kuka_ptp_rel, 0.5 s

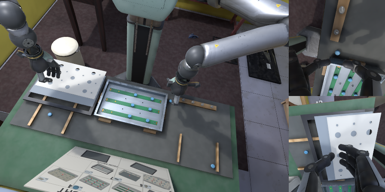R joints 113 60 -125 117 -71 3 -36, 451 -331 947, 1 0 -100, -100 0 -1, 10, tips 0 -15 145, 23 13 146, 0 13 146, -23 13 146. L joints 105 52 -126 132 -66 -9 -4, 372 248 900, 0 1 -100, 98 18 0, 28, tips 0 23 129, 23 -102 130, 0 -22 131, -23 -100 132. Torso joints 770. Base. Camera 792 114 1608, -48 -1 -88, -21 97 11

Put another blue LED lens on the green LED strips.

R: PTP_REL {A1 -0.06, A2 0.02, A3 0.00, A4 0.11, A5 0.02, A6 -0.08, A7 0.08}
R: GRIP(10.4)
L: PTP_REL {A1 -5.44, A2 0.39, A3 2.07, A4 -2.26, A5 0.14, A6 -3.09, A7 -2.13}
L: GRIP(28.1)
